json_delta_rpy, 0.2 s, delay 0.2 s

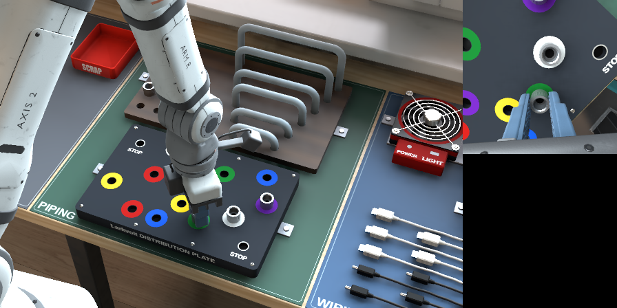R 399 -161 32, 0 0 -100, -81 -59 0, 21. Camera -251 -409 939, 64 19 -74, 27 -96 -1

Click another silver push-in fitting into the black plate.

{"arm": {"position": {"x": -0.1, "y": 0.0, "z": -8.5}, "grip": 0.00}}
